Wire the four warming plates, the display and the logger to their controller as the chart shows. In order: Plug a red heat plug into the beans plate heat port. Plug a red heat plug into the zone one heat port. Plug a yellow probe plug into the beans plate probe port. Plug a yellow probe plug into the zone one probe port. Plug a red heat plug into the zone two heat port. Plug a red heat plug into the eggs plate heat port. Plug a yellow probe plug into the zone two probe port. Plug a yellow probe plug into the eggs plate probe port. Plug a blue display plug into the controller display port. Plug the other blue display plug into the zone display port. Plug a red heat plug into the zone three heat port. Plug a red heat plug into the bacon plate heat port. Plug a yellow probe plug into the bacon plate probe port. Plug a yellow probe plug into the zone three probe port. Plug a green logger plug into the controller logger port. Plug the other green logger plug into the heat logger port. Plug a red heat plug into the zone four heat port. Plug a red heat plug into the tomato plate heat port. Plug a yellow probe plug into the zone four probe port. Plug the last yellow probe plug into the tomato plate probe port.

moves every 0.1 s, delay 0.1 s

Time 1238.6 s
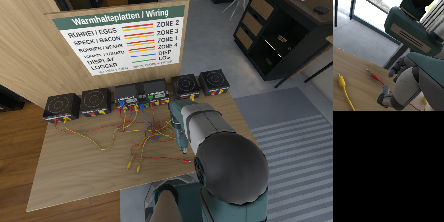C562 R524664286517599499492500400013t517527606i517567608m506543575e523553251 E585562

hold
hold
hold
hold
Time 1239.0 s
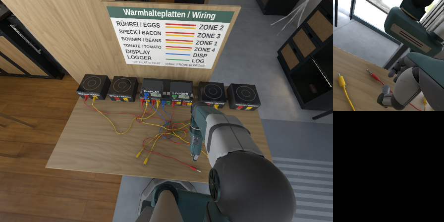C562 R536664278516599494468500405013t517527606i517567608m506543575e526553245 E599562

hold
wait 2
R496503493500499500500
R492507486500498500500
R487512478500497500500
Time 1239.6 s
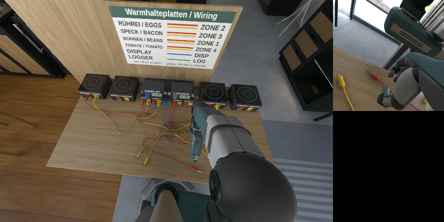C562 R535665276516599494468500405013t517527606i517567608m506543575e525552244 E600562

R484517472500496500500
R484523474500495500500
R488527478500496500500
R493530486500497500500
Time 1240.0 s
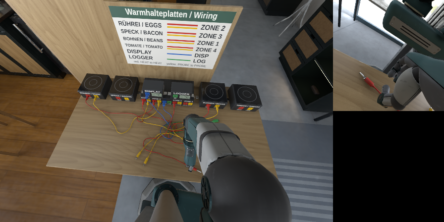C562 R528674266517598496475500403013t517527606i517567608m506543575e521552245 E600562

R497530492
R499524496
R501516499
R501508500
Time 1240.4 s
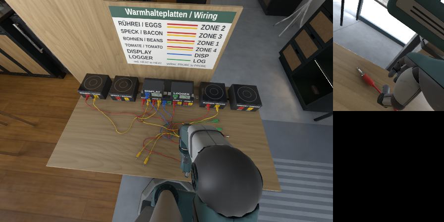C562 R526685262517598496476500403013t517527606i517567608m506543575e520557249 E600562

hold
hold
R507502498500502500500
R513505496500505500500
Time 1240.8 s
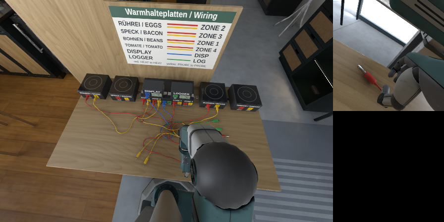C562 R527687262517598496476500403013t517527606i517567608m506543575e522559250 E600562

R518508495500506500500
R519510495500507500500
R513512496500505500500
R506513498500503500500
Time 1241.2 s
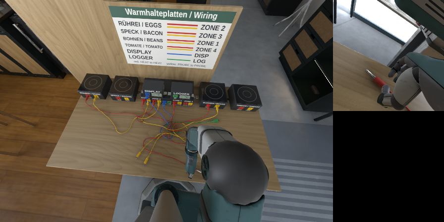C562 R534690260516598494468500405013t517527606i517567608m506543575e527560252 E600562

R501513499
R500511499t500504501i500495500
R500506500
Ri500495500
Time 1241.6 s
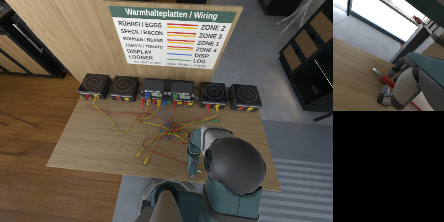C562 R536696260516598494465500406011t517529606i518565608m506543575e529565254 E600562

Rt500503500i500496500
hold
Rt500503500
Rt500499500
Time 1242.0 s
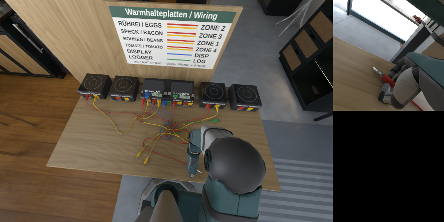C562 R536696260516598494465500406006t517531606i518561608m506543575e529564254 E600562

Rt501504498i501494497m500500498
Rt501510495i502489494m500500497
Rt502513494i503487493m500500497
Rt501510496i502491495m500500497
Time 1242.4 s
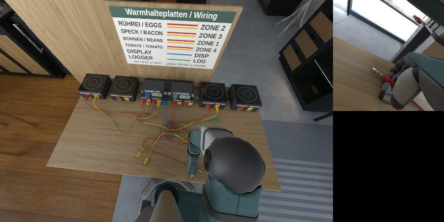C562 R536696260516598494465500406002t518534605i519558606m506543573e529565254 E600562

Rt501508498i500492497m500500497
Rt501505499i497494498m500500497
R499501500499503497500t501503499i499495499m500500497
R499501501497508493500t501502499i500497499m500500497
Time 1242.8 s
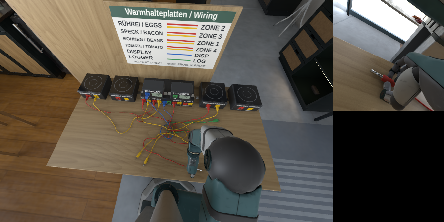C562 R536696260516598494465500406001t517535605i519558607m506543569e529565254 E600562

R499502501494513489500t501501499i500498499m500500497
R500502501492516486500t501500500
R500502501491516485500t500499500i500498500m500501499
R500502500491515486500t500498501i500499500m500501502
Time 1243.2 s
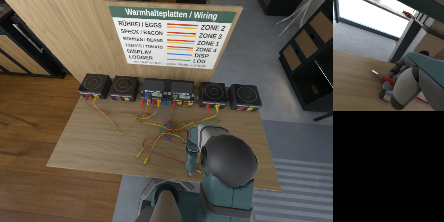C562 R536696260531593479447499415002t518534605i518559607m506543565e528570258 E600562

R500502500493511489500m500500503
R500502500495507492500t500501500i500498499m500500504
R500502500497504496500t501507498i501493497m500500502
Rt502513494i503487493m500500499
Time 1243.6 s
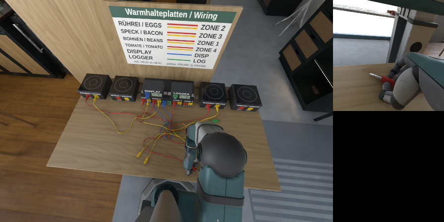C562 R536696259539586466435500424003t518533606i518558607m506544568e528574260 E600562

Rt502516491i504484491m500500497
Ri503485491
Rt501517491i503484491m500500497
Rm500500497
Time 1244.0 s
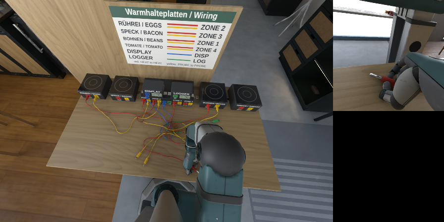C562 R536696259540585465435500424001t518534605i519557607m506544566e528575260 E600562

Rm500501498
hold
hold
R500493500
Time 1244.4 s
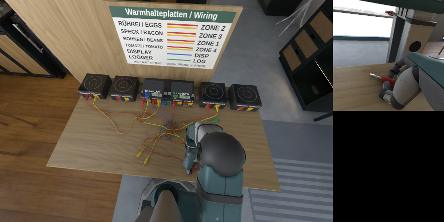C562 R536696259540585465435500424001t518535605i519557607m506545564e528575260 E600562

R500484500501501499500
R500478501501504496500t502515492i502485491m500500499
R500476503502507492500t502511494i502489494m500501498
R501478506504513487500t501508496i501492496
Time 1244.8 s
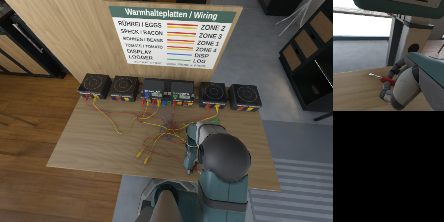C562 R537690259541584465433502426001t518535606i519557608m506545564e528570258 E600562

R502481508505518482500i499491495
R502482509505522480500t502510494i498490494
R502481510506524479500t503512493i501488493m500499501
R503481510506525480500t502514492i502487492
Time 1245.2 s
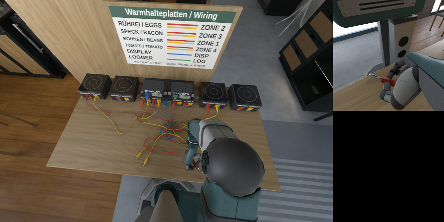C562 R538679263553573457418530450002t518534606i520557608m506546562e527561252 E600562

R503481509506525481500t502516491i501485490
R503483510506526482500t502517490i502484489
R504486510506527483500
R505490510506528484500
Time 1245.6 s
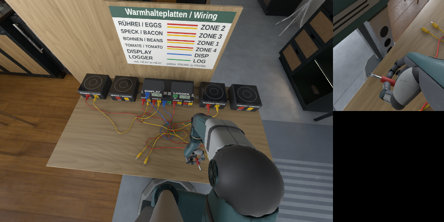C562 R539672266553564444417554482001t518535606i519557608m506545563e528556248 E600562

R505494509506528485500i504484490
R504497509506528485500t502513493i503487493
R505500509506529486500t502510495i502490495m500501499
R505500509506529487500t502508496i502492496
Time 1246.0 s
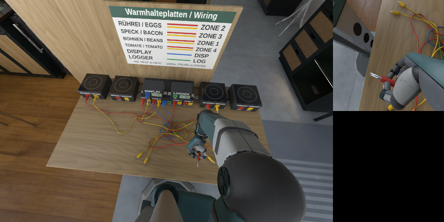C562 R540669270538557427437574525001t518535606i518557607m506545563e531553244 E600562

R505499509506529488500t501510495i502490495
R506498508506529488500t501512493i502489493
R506497508506530489500t501510495i501490494
R506495508506530490500t501512494i502489493m500499501
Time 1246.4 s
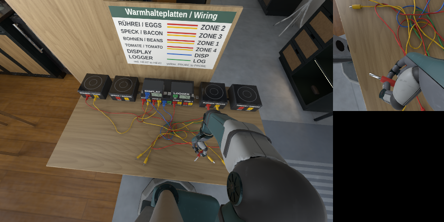C562 R542668274517559421465579551002t518534606i518557608m506546562e533551242 E600562

R505494507506530491500t501510495i502490495
R505492507506531491500t501512494i502489494
R506491507506531492500t500511495
R506491507507531493500m500501499
